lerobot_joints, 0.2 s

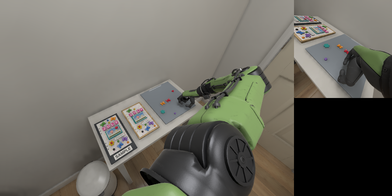R joints -55 80 56 47 86, 232 -618 28, -2 25 -97, 100 4 -1, 8, tips 18 30 107, 18 64 107, 6 43 74, -10 40 66. Torso joints 736. Base. Head -51 48. Camera 99 -62 682, 42 -52 -75, -78 -63 0
{"j1.pos": -55.4, "j2.pos": 79.5, "j3.pos": 55.6, "j4.pos": 47.4, "j5.pos": 86.2, "grip.pos": 9, "thumb_x.pos": 17.6, "thumb_y.pos": 30.2, "thumb_z.pos": 106.5, "index_x.pos": 18.0, "index_y.pos": 63.8, "index_z.pos": 107.3, "middle_x.pos": 6.3, "middle_y.pos": 43.2, "middle_z.pos": 74.3, "ring_x.pos": -10.0, "ring_y.pos": 40.3, "ring_z.pos": 66.3, "t1.pos": 736.2, "forward.pos": 0.0, "left.pos": 0.0, "turn_left.pos": 0.0, "pan.pos": -51.2, "tilt.pos": 48.2}

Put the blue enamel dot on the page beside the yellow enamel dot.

{"j1.pos": -55.0, "j2.pos": 77.8, "j3.pos": 52.8, "j4.pos": 46.2, "j5.pos": 82.7, "grip.pos": 9, "thumb_x.pos": 17.3, "thumb_y.pos": 29.9, "thumb_z.pos": 106.1, "index_x.pos": 18.0, "index_y.pos": 63.9, "index_z.pos": 107.3, "middle_x.pos": 6.3, "middle_y.pos": 43.3, "middle_z.pos": 74.7, "ring_x.pos": -10.0, "ring_y.pos": 40.3, "ring_z.pos": 66.6, "t1.pos": 736.1, "forward.pos": 0.2, "left.pos": 0.0, "turn_left.pos": 0.0, "pan.pos": -51.1, "tilt.pos": 48.2}
